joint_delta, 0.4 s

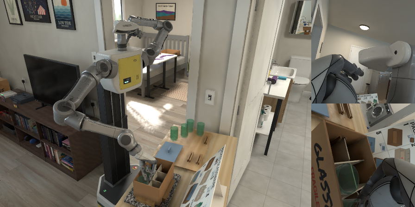R joints 29 70 -52 103 47 -36 -5, 644 -429 116, 25 -31 -92, 68 74 -6, 0, tips 17 41 135, 18 57 136, 7 48 68, -11 47 60. L joints 54 120 74 139 -43 71 -53, 52 91 679, 36 -80 -48, -88 -11 -47, 104, tips 9 10 133, 25 -112 135, 6 -113 135, -11 -113 131. Torso joints 921. Camera 1196 -1059 904, -57 71 -41, 78 63 0

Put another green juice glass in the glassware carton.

R500500500500500500500507t499493499i499509500m500500505r500498505 Lt500500500m500500500
